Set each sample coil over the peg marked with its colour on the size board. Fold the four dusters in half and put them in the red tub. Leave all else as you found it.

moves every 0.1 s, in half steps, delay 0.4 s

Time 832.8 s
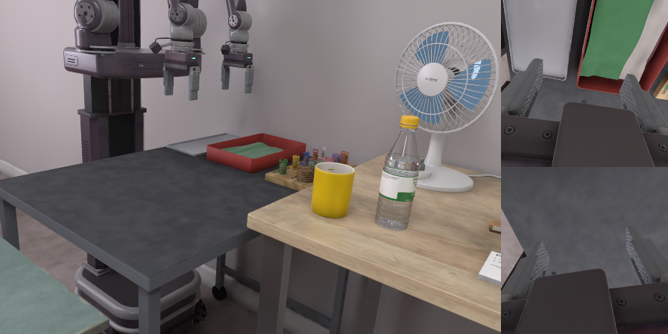C517 R450547575500600500579500439094e425425582 L490547633500600501579500438094e464427651

hold
hold
hold
hold
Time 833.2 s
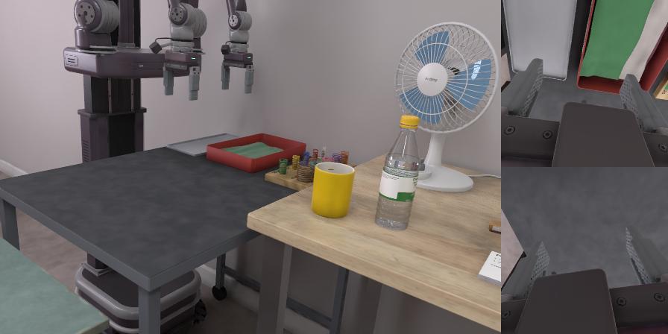C517 R450547575500600500579500439094e425425582 L490547633500600501579500438094e464427651

hold
hold
hold
hold
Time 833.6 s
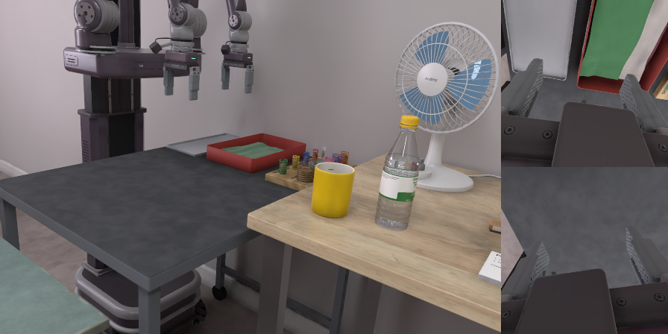C517 R450547575500600500579500439094e425425582 L490547633500600501579500438094e464427651

done
